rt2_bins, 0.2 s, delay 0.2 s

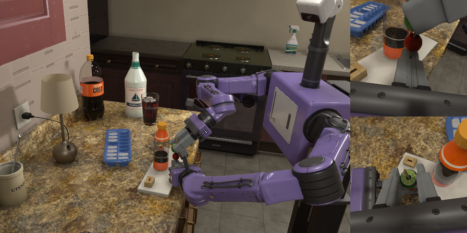R 524 87 154, 75 17 -64, 22 -97 0, 28. L 521 90 82, 21 -95 -21, -98 -22 0, 3. Base. Camera 636 1035 701, -10 -90 -42, -99 9 5

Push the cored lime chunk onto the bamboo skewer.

0 128 128 128 128 128 128 197 128 128 128 128 128 128 255 128 128 128
